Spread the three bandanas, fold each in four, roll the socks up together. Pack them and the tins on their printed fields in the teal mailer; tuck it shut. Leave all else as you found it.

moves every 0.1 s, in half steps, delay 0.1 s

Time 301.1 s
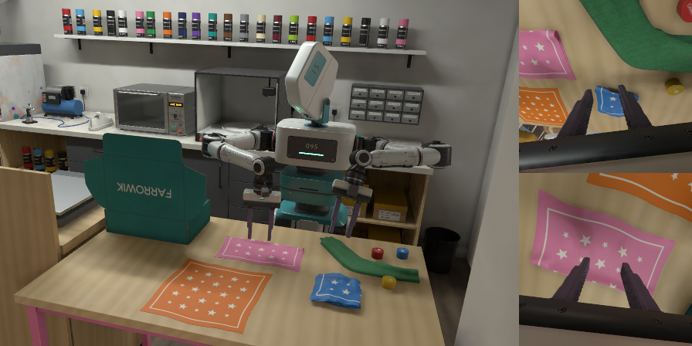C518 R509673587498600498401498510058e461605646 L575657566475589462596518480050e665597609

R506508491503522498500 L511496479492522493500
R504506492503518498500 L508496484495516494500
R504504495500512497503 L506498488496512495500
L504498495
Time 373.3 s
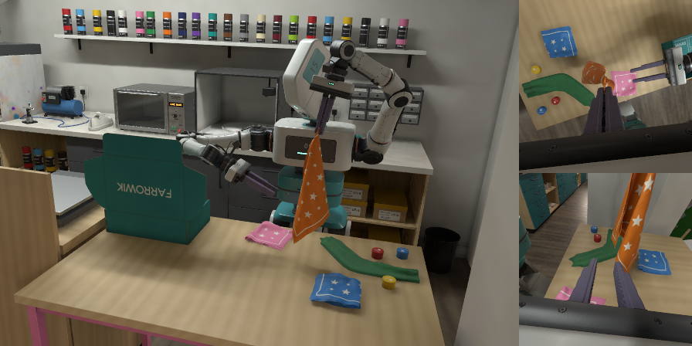C518 R521634599587543476473500404031e430613682 L553575584480598495410484541002e625545619

R508502504499500498500 L500500497493536498500
R510502503499500498503 L499500496493536498500
R508500501 L498500497493534498500
R508502501500500497500 L499500498493534498500
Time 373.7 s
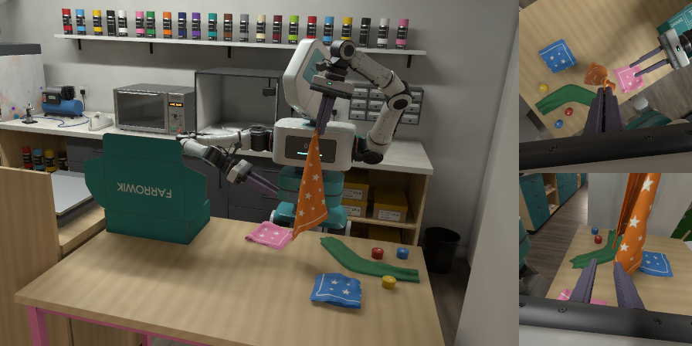C518 R523635600587542476473500404034e430613683 L553575583480598495424488564002e624546617

R507502502 L500500497493532498500
R507502502 L500500497494526499500
R507500502 L499500498497520500500
L499500498497514500500
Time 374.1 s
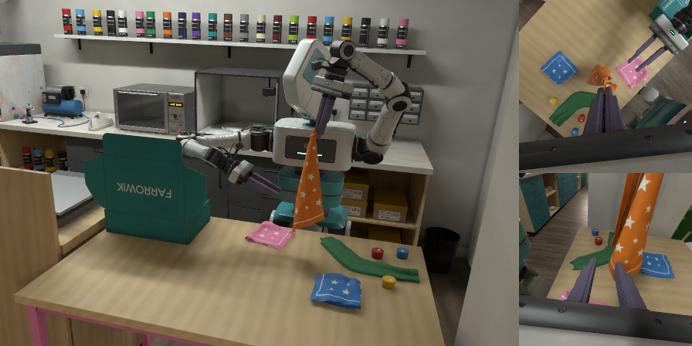C518 R525635600588541476473500404034e430614682 L553575582480598495440492580002e624547615

hold
R500500500
L501500502
hold
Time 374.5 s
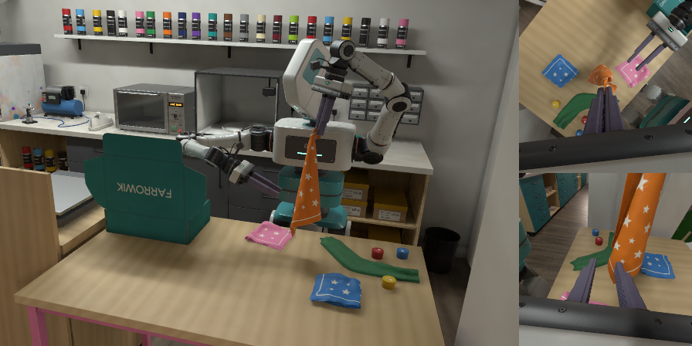C518 R525635600588541476473500404034e430614682 L553575582480598495444493582002e624548615

hold
hold
hold
hold
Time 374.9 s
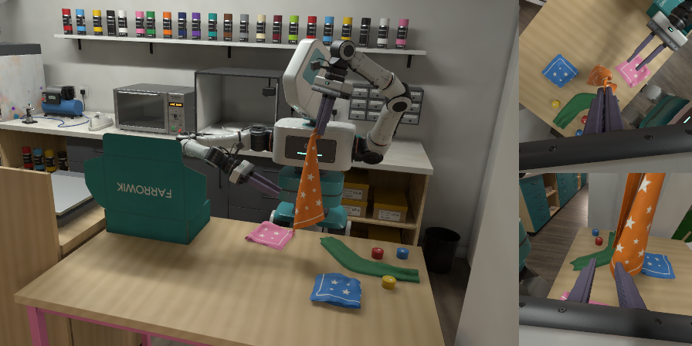C518 R525635600588541476473500404034e430614682 L553575582480598495444493582002e624548615

hold
R506502498499502498500
R514502495499504498496
R524504492500508500500
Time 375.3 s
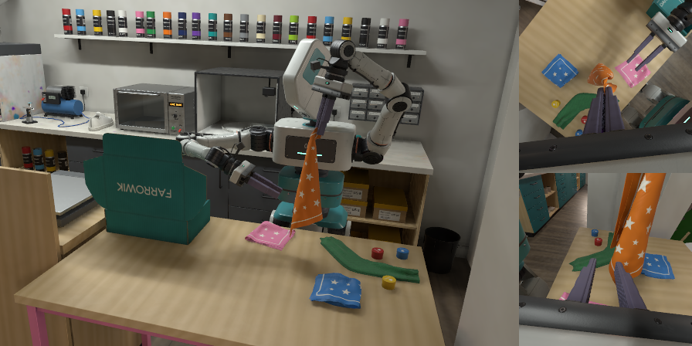C518 R526635600588540475472500404034e430614682 L553575582480598495444493582002e624548615

R531506488500510500492e503490485
R537508486500510500500
R539508485498512501496
R541508484500514500500
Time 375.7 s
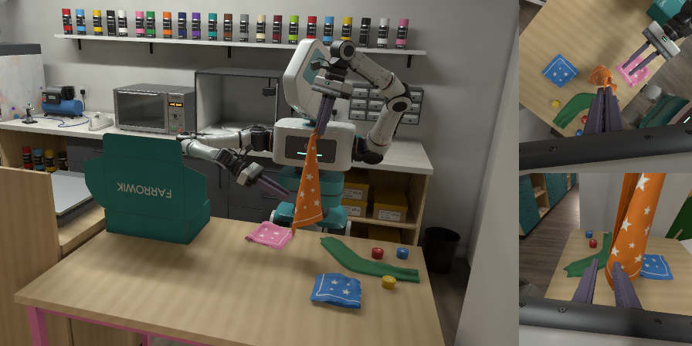C518 R533637597586541468465500406022e430613679 L553575582480598495444493582002e624548615

R541506484500514500496 L500500500500502500500
R537504486500512500500
R531504488500510500500
R521504491500508500500
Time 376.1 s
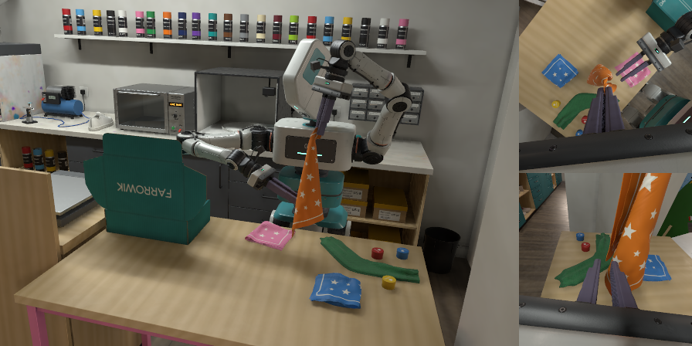C518 R542638594582541461457500410018e432610673 L553575582480598495444492583002e624548615

R514504495500506500500
R509502498
hold
hold
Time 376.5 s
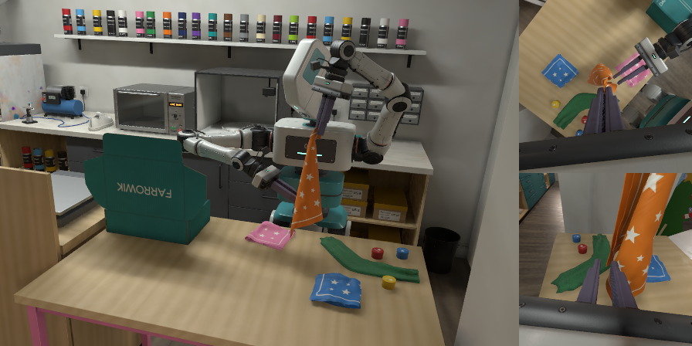C518 R545638593581540458454500411018e433608670 L553575582480598495444493583002e624548615

hold
hold
hold
hold
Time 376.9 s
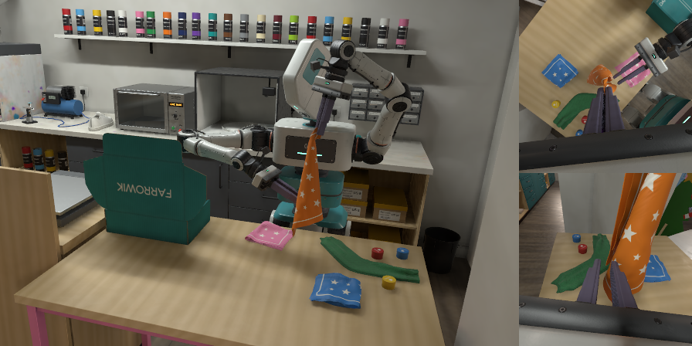C518 R545638593581540458454500411018e433608670 L553575582480598495444492583002e624548615

hold
R502502496
R506504495500500500497
R511506491
R514506489
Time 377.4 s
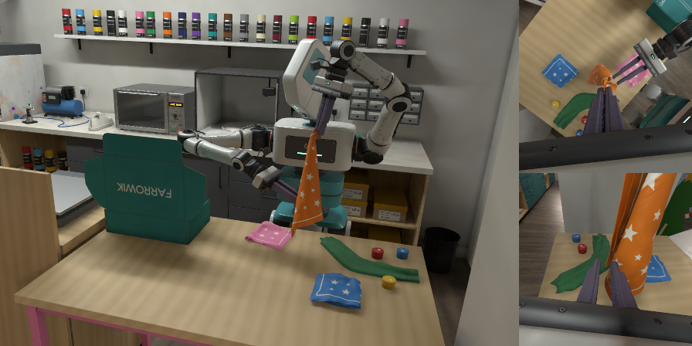C518 R546639592581540458454500411018e433608669 L553575582480598495444493583002e624548615

R514506489
R516506491
R516506491
R516506491
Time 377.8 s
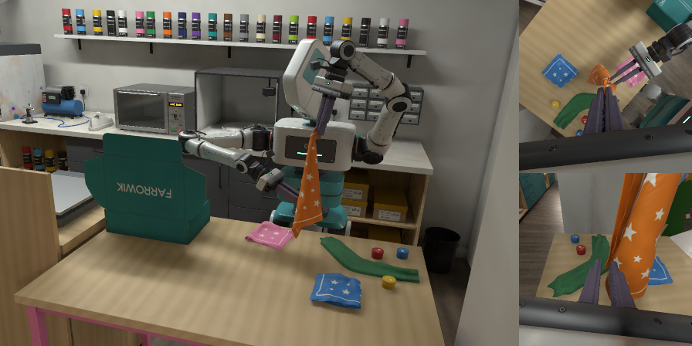C518 R549640590581540458454500411015e435607665 L553575582480598495444493583002e624548615

R517504489
R516504491498498501500
R512504493
R509504496500500500500e507488487
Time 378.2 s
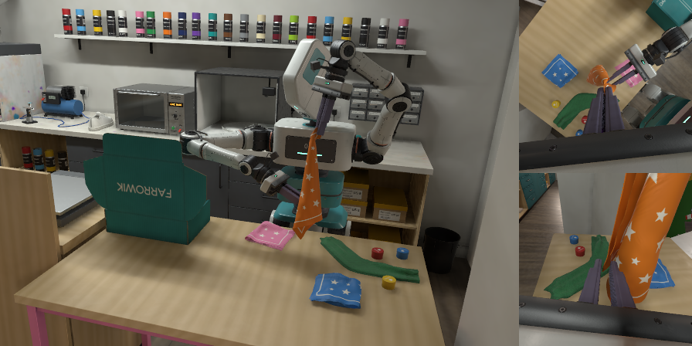C518 R553641588581541458454499411015e437607661 L553575582480598495444493583002e624548615

R505502496e505488494 Le499496506
Re502498499
hold
hold
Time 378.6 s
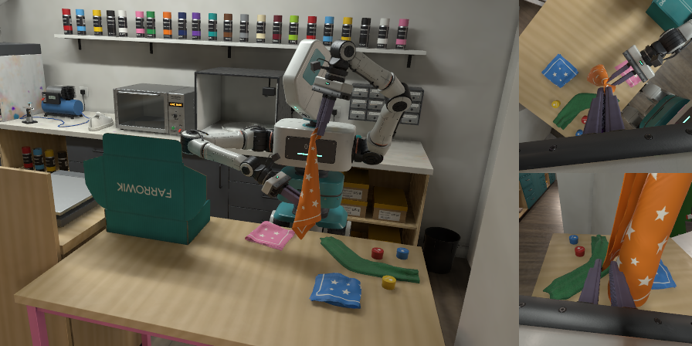C518 R554642587581540458454500411015e438606659 L553575582479598495444492583002e624548616

hold
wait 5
R500500500500500500492
R500500500500500500492
R500500500500500500492
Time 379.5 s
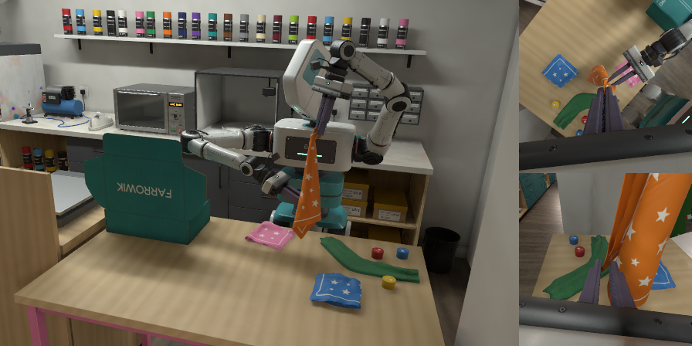C518 R553642587581540458454500411015e438606659 L553575582480598495444492583002e624548616

hold
R500500500500500500495
hold
hold
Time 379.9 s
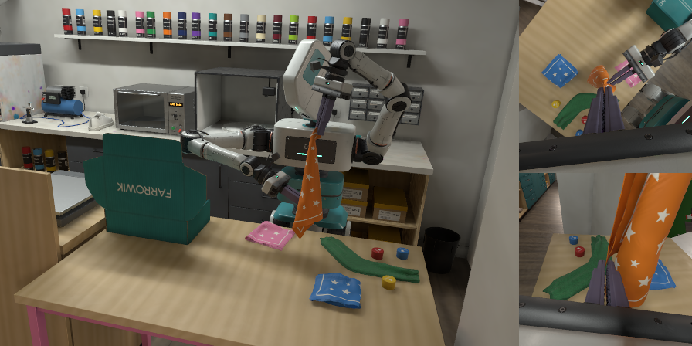C518 R553642587581540458454500411005e438606659 L553575582480598495444492583002e624548616

hold
hold
hold
hold
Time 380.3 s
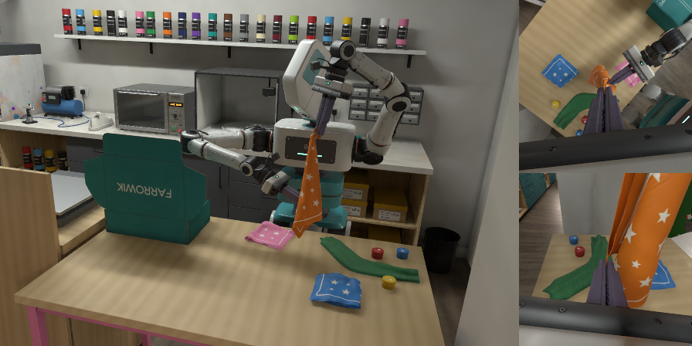C518 R553642587581540458454500411002e438606659 L553575582480598495444492583002e624548616

hold
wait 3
R494498502502500503500 L500500500503496500500
R485494504502500506500 L502502499504490502500
R476488505504498509500 L502504499505484504500
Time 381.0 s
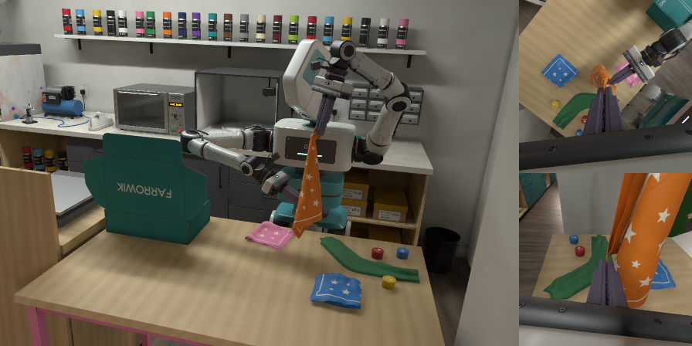C518 R553642587581542458454500411002e438605659 L553575582480598496443492582002e624548616

R468486507507496512500 L502506499508478504500
R462484509507496515500 L503506498511474504500
R457482510506496518500 L503508498511472504500
R456480511509496518500 L503508498511470504500
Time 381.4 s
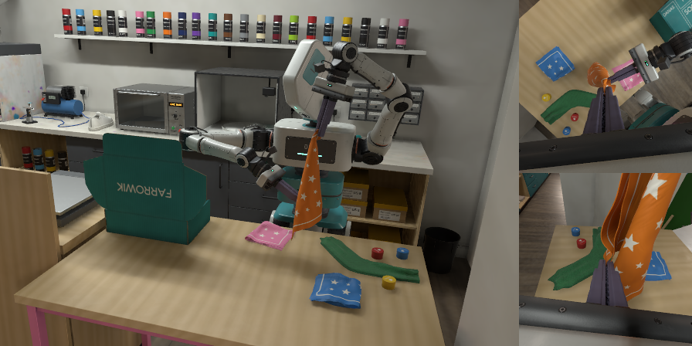C518 R546639589578550462456499410002e436603663 L553576582478597498431486571002e625548615

R454480512509496518500 L504508499512468506500
R454482512509496518500 L503508498512470506500
R456482511509496518500 L503506498512470506500
R454480510509494518500 L503508498511470504500
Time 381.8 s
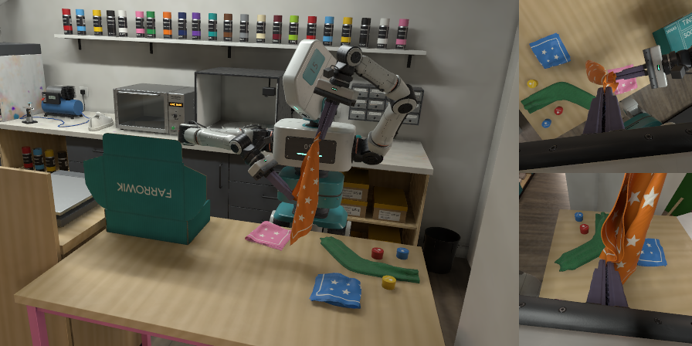C518 R536634591571563467459499409002e435599666 L554578581474597501418477552002e628549614

R454480510507494520500e504470505 L503508498511468504500e521494504
R454480512507496520500 L503506498512468506500e521494504
R456480511509496518500 L503506498512470506500
R456480508509496518500 L503508498512470506500
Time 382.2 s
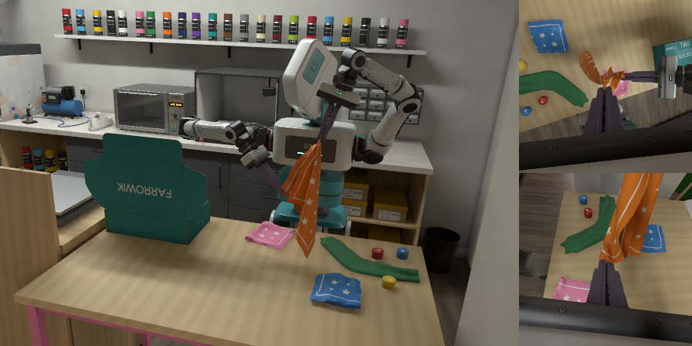C518 R526630594562574474462499407002e436593668 L555580581470595503409470528002e632548615

R460480508509496518500 L502510496512468503500
R468480504507496520500 L503510498512470503500
R474480502506498518500 L502512499514472502500
R478480501505498516500 L500514497516472501500
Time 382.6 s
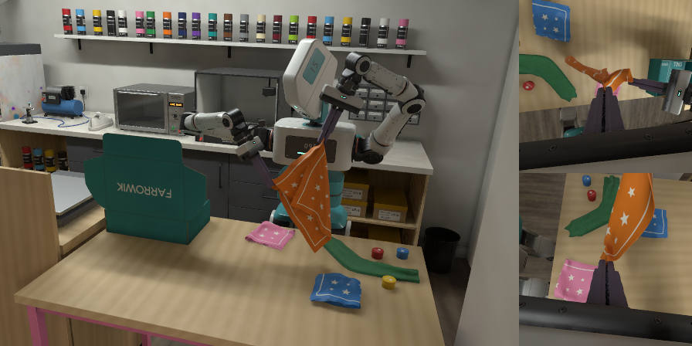C518 R517625596552583481465500406002e438588666 L555582580466594504406466504002e636549615

R479480499505498516500 L499514498516470501500
R480480497506498518500 L499514498517470502500
R482478499506498518500 L502514499517470502500
R482480499505498516500 L502514499516472501500
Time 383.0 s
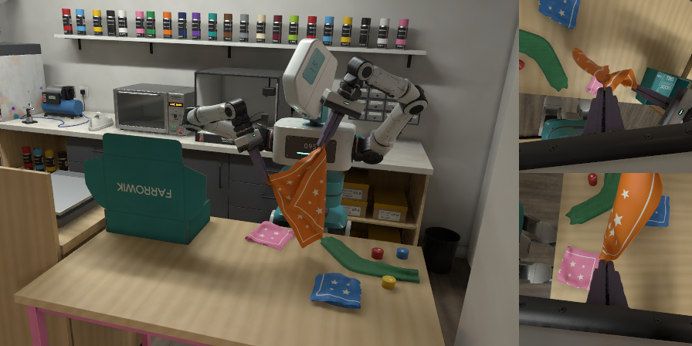C518 R512621596541590485466500406002e441582663 L555585580464593508408466478002e637550614

R482480499505498516500 L499514498516472501500
R482478499505498516500 L499514498516472501500
R483478498505498516500 L500514497516470501500e506498505
R482478499506498518500 L499514498516470501500e508498507
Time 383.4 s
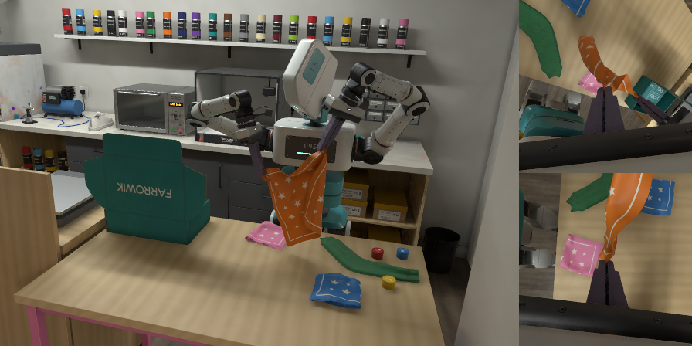C518 R508616596529595489468499405002e446577659 L555588580461592511416470455002e639551614

R482478499505496519500 L499514498516470501500e508500504
R482478499505496516500 L500514497516472501500
R482478499505498516500 L499512498517472502500e514508495
R480478497505498516500 L499514498516470501500e516514491
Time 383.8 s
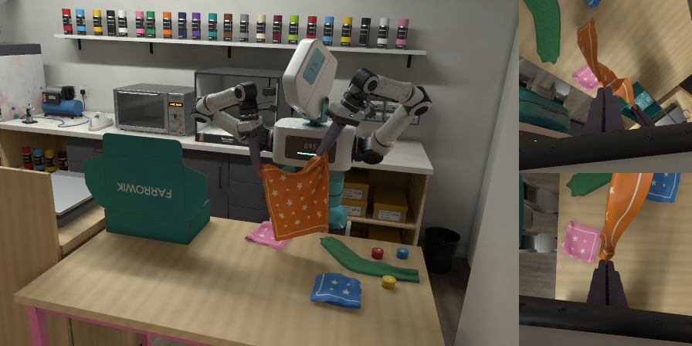C518 R504611595517598494470499405002e451572656 L555591579458590513429476434002e640550615

R482478499506498518500 L500514497516470501500
R482478499506498518500e531470494 L500514497517472502500
R482476499505498516500e532466498 L499512498517472502500
R482476499505498516500e529470498 L500514500516472501500e513508497
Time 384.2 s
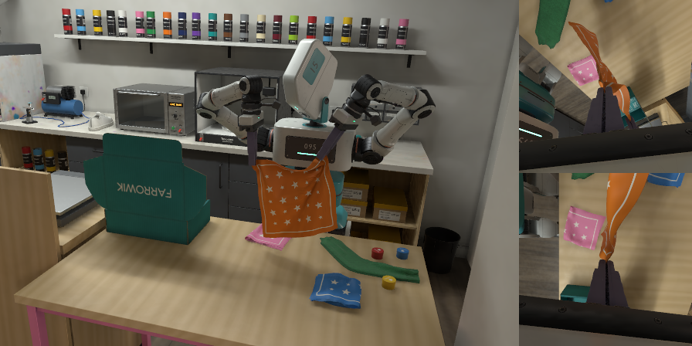C518 R500606595504600499471500404002e457566653 L555594579454588514446485417002e644553614

R482478499505498516500e529474498 L500512497514472499500e517514492
R483480498504498515500e529476498 L500512497513474500500
R486482498504498515500e526478501 L498510497513478500500
R488484501503498510500e521482501 L499508498511482501500
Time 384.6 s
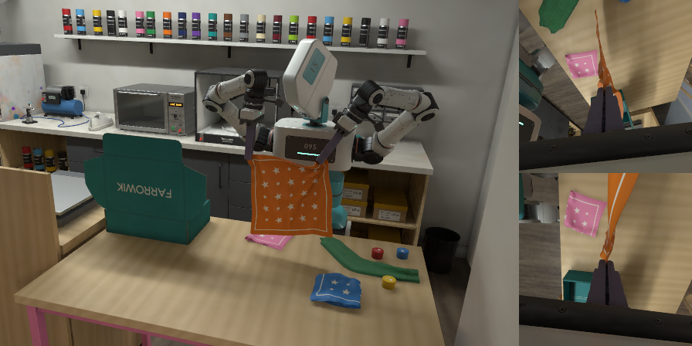C518 R496601595492600502472500404002e464560653 L555597578451586514464495407002e647555613

R493490500500498507500e515486503 L499506498506488501500
R494496499e508492501 L502502499503494500500
R497498500501500502500
R500500500
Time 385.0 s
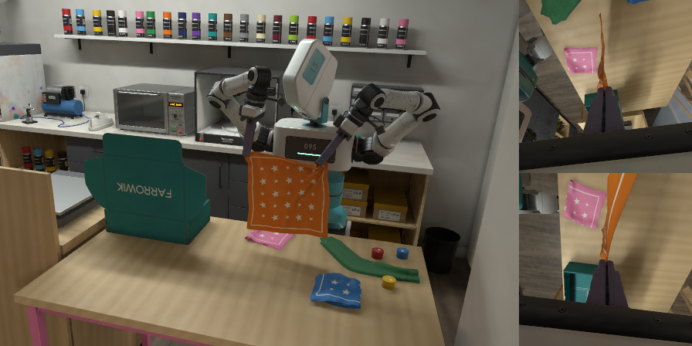C518 R494599595486599503473500404002e467557653 L554599578449585514473500404002e648555613

L500502500
hold
hold
hold
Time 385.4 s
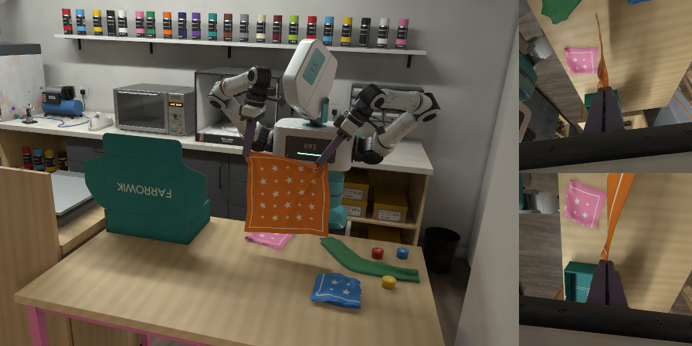C518 R494599595486599504473500404002e468557653 L554599578449585514473500404002e648555613

hold
hold
hold
hold
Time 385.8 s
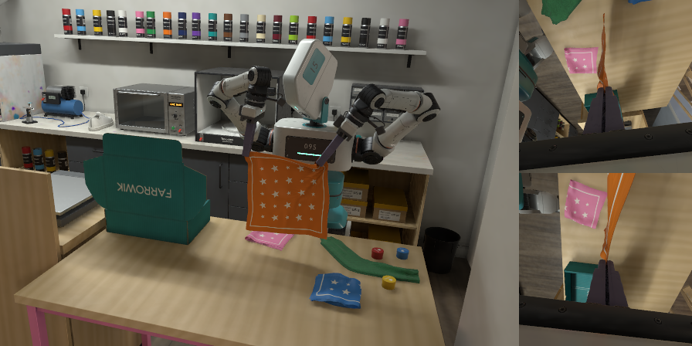C518 R494599595486599504473500404002e468557653 L554599578449585514473500404002e648555613

hold
hold
hold
hold
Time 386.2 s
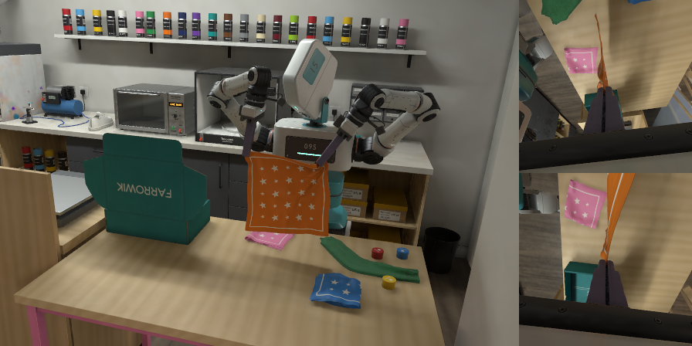C518 R494599595486599504473500404002e468557653 L554599578449585514473500404002e648555613

hold
hold
hold
hold
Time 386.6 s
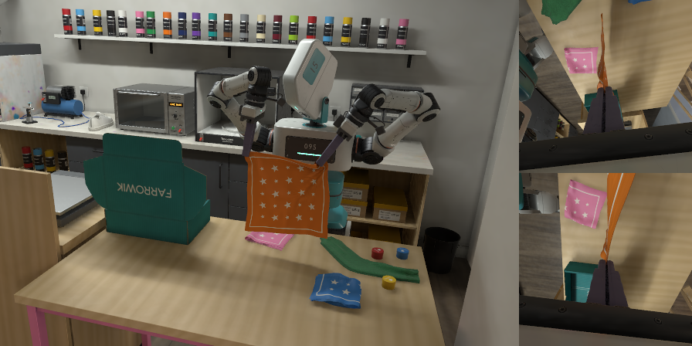C518 R494599595486599504473500404002e468557653 L554599578449585514473500404002e648555613

hold
hold
hold
hold
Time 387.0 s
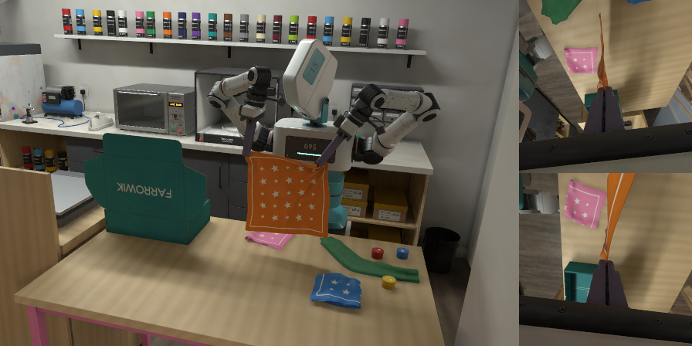C518 R494599595486599504473500404002e468557653 L554599578449585514473500404002e648555613

hold
hold
R500506500 L500504500
R499512498e496496505 L502510499
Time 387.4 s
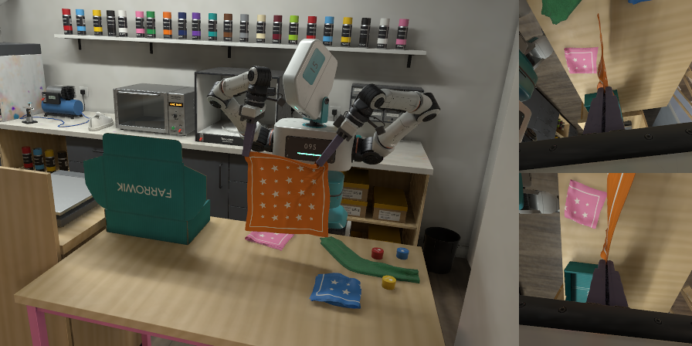C518 R494599595486599504473500404002e468557653 L554599578449585514473500404002e648555613

R496518498e495498506 L500518497499500498500
R499520498 L502524496
R498528497 L502530496500500497500
R498534494 L502532493500500497500
